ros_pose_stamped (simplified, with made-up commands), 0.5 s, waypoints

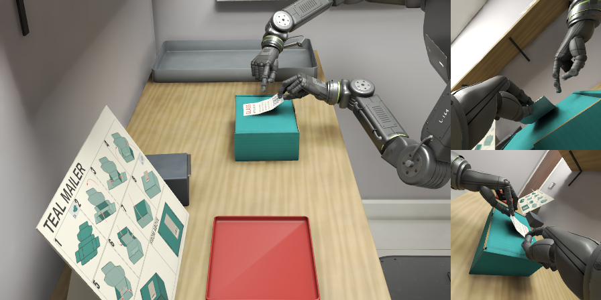R 539 -145 97, 2 30 -95, 43 86 28, 0, tips 28 66 79, 24 92 102, 5 34 54, -8 32 49, -18 31 46. L 503 -29 120, 86 -2 -50, -50 -3 -86, 0, tips 13 -34 104, 20 -42 106, 4 -43 104, -8 -36 47, -18 -35 43. Camera 569 1424 719, 5 -88 -46, -100 -5 -3
right_pose: {position: {x: 0.5392, y: -0.1450, z: 0.0969}, orientation: {x: -0.221, y: -0.964, z: -0.149, w: 0.021}}
right_gripper: {position: 0.0000}
right_thumb: {thumb_x: 0.0279, thumb_y: 0.0659, thumb_z: 0.0791}
right_index: {index_x: 0.0242, index_y: 0.0921, index_z: 0.1021}
right_middle: {middle_x: 0.0046, middle_y: 0.0337, middle_z: 0.0538}
right_ring: {ring_x: -0.0079, ring_y: 0.0318, ring_z: 0.0491}
right_little: {little_x: -0.0183, little_y: 0.0313, little_z: 0.0456}
left_pose: {position: {x: 0.5028, y: -0.0294, z: 0.1201}, orientation: {x: -0.619, y: 0.607, z: -0.365, w: 0.339}}
left_gripper: {position: 0.0000}
left_thumb: {thumb_x: 0.0126, thumb_y: -0.0344, thumb_z: 0.1042}
left_index: {index_x: 0.0201, index_y: -0.0424, index_z: 0.1057}
left_middle: {middle_x: 0.0042, middle_y: -0.0431, middle_z: 0.1043}
left_ring: {ring_x: -0.0083, ring_y: -0.0359, ring_z: 0.0469}
left_little: {little_x: -0.0184, little_y: -0.0346, little_z: 0.0427}

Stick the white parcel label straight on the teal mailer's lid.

right_pose: {position: {x: 0.5613, y: -0.1472, z: 0.0996}, orientation: {x: -0.222, y: -0.964, z: -0.148, w: 0.020}}
right_thumb: {thumb_x: 0.0279, thumb_y: 0.0657, thumb_z: 0.0789}
right_index: {index_x: 0.0244, index_y: 0.0918, index_z: 0.1019}
right_middle: {middle_x: 0.0046, middle_y: 0.0336, middle_z: 0.0538}
right_ring: {ring_x: -0.0079, ring_y: 0.0319, ring_z: 0.0490}
right_little: {little_x: -0.0182, little_y: 0.0314, little_z: 0.0455}
left_pose: {position: {x: 0.4985, y: -0.0297, z: 0.0992}, orientation: {x: -0.619, y: 0.608, z: -0.364, w: 0.339}}
left_thumb: {thumb_x: 0.0154, thumb_y: -0.0485, thumb_z: 0.0989}
left_index: {index_x: 0.0178, index_y: -0.0346, index_z: 0.1025}
left_middle: {middle_x: 0.0047, middle_y: -0.0370, middle_z: 0.1013}
left_ring: {ring_x: -0.0084, ring_y: -0.0356, ring_z: 0.0471}
left_little: {little_x: -0.0182, little_y: -0.0347, little_z: 0.0427}
